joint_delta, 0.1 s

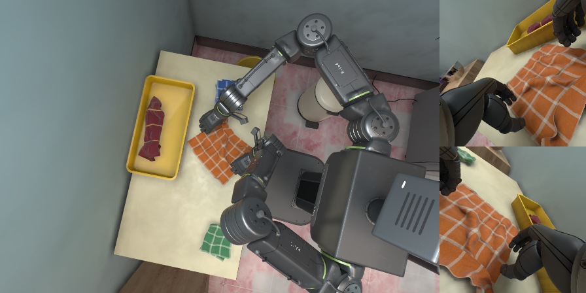R joints 87 52 -109 107 76 -34 9, 510 -143 43, 0 0 -100, 64 77 0, 34, tips 13 16 105, 18 63 105, 4 62 105, -10 63 102, -23 65 91. L joints 110 -16 -127 107 88 -81 166, 371 -41 43, 0 0 -100, -67 -75 0, 34, tips 13 -16 104, 18 -62 105, 3 -63 105, -11 -63 102, -23 -65 92. Torso joints 661. Base. Camera 443 -5 995, 2 -7 -100, -96 -27 0

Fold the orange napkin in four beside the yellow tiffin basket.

R481493496487485516502501t500500500i500500500m500500500r500500500l500500500 L479490482486486508506501t500500500i500500500m500500500r500500500l500500500 B500500500
